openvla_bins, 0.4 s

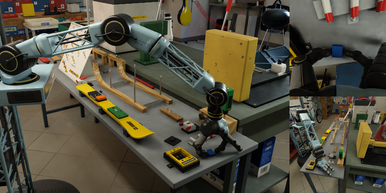R 286 246 1229, 0 92 40, 94 -14 31, 38, tips 0 -32 158, 30 125 156, 0 29 160, -30 125 157. Base. Camera 722, 0 -92 -40

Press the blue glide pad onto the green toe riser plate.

128 127 128 128 128 128 50 128 132 128 128 128 128 128 124 128 128 128 128 128 128 128
